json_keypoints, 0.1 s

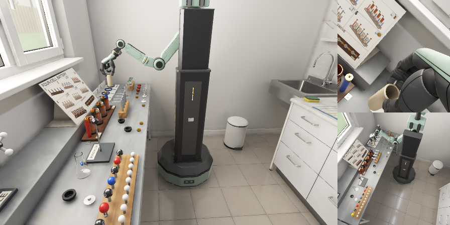R 16 679 266, 0 0 -100, -16 99 0, 31, tips 20 30 148, 31 80 150, 8 81 149, -13 52 68. Base. Camera -1492 292 627, 90 -7 -44, -7 -100 1
{"arm": {"points": [15.6, 679.4, 386.4, 20.1, 653.8, 266.5, 11.9, 704.1, 266.3], "thumb": [19.5, 30.2, 148.5], "index": [31.1, 79.8, 150.0], "middle": [8.1, 80.8, 149.4], "ring": [-13.4, 51.9, 67.8]}, "base": [0.0, 0.0, 0.000]}

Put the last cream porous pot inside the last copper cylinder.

{"arm": {"points": [-34.0, 683.9, 395.0, -31.1, 665.7, 275.0, -37.0, 701.6, 274.9], "thumb": [21.6, 49.7, 143.5], "index": [29.4, 68.9, 147.1], "middle": [7.9, 72.1, 146.5], "ring": [-13.4, 51.2, 67.8]}, "base": [0.2, 0.0, 0.000]}
